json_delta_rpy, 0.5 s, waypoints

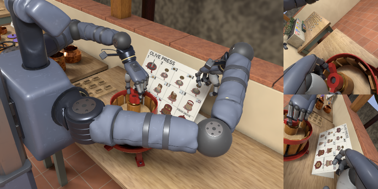R 539 -310 322, 0 0 -100, 34 94 0, 37, tips 15 11 113, 15 83 113, 6 44 74, -10 40 66, -21 39 60. L 383 -86 257, 1 0 -100, 8 100 0, 37, tips 16 -11 124, 15 -82 126, 6 -44 75, -10 -40 66, -21 -39 60. Base. Camera -214 -695 833, 60 57 -56, 71 -70 4

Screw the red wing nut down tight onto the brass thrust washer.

{"right": {"position": {"x": 0.3, "y": 0.1, "z": -0.1}, "rotation": {"roll": 0.3, "pitch": 0.4, "yaw": 0.1}, "thumb": {"thumb_x": -0.3, "thumb_y": -0.9, "thumb_z": 0.0}, "index": {"index_x": 0.1, "index_y": -0.6, "index_z": -0.6}, "middle": {"middle_x": 0.0, "middle_y": 0.2, "middle_z": -0.6}, "ring": {"ring_x": -0.1, "ring_y": -0.1, "ring_z": -0.1}, "little": {"little_x": 0.2, "little_y": 0.0, "little_z": 0.0}}, "left": {"position": {"x": 0.3, "y": -0.1, "z": -0.5}, "rotation": {"roll": 0.1, "pitch": 0.4, "yaw": -31.8}, "thumb": {"thumb_x": -5.0, "thumb_y": -0.1, "thumb_z": 0.1}, "index": {"index_x": 0.2, "index_y": -0.8, "index_z": 0.0}, "middle": {"middle_x": 0.0, "middle_y": 0.8, "middle_z": -0.4}, "ring": {"ring_x": 0.0, "ring_y": 0.0, "ring_z": 0.1}, "little": {"little_x": 0.2, "little_y": 0.0, "little_z": 0.1}}}
